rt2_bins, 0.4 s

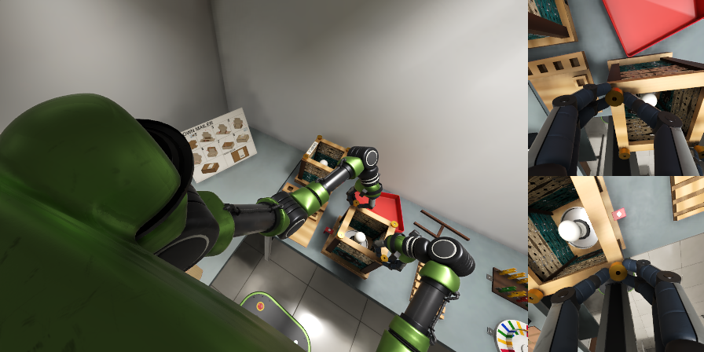R 509 -137 221, 0 0 -100, -13 -99 0, 14, tips 0 -16 145, 12 17 147, -12 14 146. L 644 33 222, -1 0 -100, -10 -100 0, 14, tips 0 16 144, 12 -15 146, -12 -14 146. Base. Camera 89 47 993, 43 38 -82, 66 -76 0

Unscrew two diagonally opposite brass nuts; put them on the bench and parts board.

0 134 120 144 132 128 133 254 128 124 129 128 130 128 128 130 129 116 140 143 127 128 142 255 128 128 128 128 128 128 128 128 128 128 128 128
